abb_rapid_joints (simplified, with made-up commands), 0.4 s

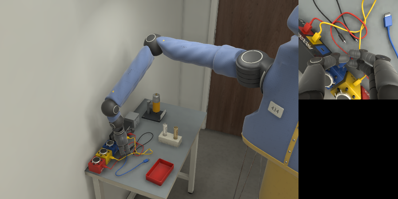R joints 72 83 -102 101 -75 -13 38, 455 -729 36, -20 -15 -97, 30 93 -20, 0, tips 0 -8 158, 15 9 159, -15 7 160. Torso joints 828. Base. Camera 1133 431 1243, -50 -67 -54, -79 61 -2
MoveAbsJ [72.3,82.8,-101.7,101.2,-75.3,-12.5,37.8], v10, fine, tool0;
g_MoveTo 0.0;
Set_thumb [0.0,-8.1,158.0];
Set_index [15.2,9.5,158.7];
Set_middle [-15.2,7.1,159.8];
Set_torso [828.5];
Set_base [0.0,0.0,0.0];

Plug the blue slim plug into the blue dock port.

MoveAbsJ [71.8,82.4,-101.8,100.1,-74.7,-12.4,37.2], v20, fine, tool0;
Set_thumb [0.0,-6.8,156.5];
Set_index [15.2,9.5,158.6];
Set_middle [-15.2,4.3,158.2];
